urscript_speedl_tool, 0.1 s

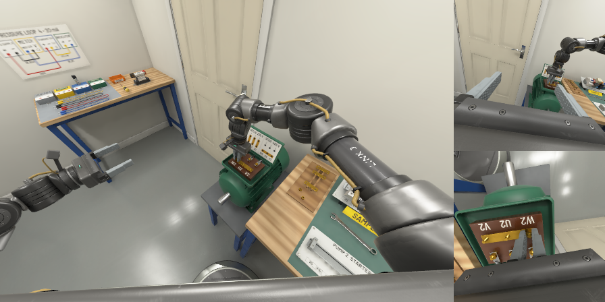R 52 586 490, -1 100 0, -75 0 66, 12. L -366 396 346, 68 7 73, 74 -5 -67, 110. Camera 658, 0 74 68, 100 0 0

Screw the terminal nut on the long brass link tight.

speedl(in_tool([0.000, 0.000, 0.000, -0.01, -0.01, 2.06]), a=5) # right
rq_move(255) # right
speedl(in_tool([0.000, 0.000, 0.000, 0.00, 0.00, 0.00]), a=5) # left
rq_move(0) # left
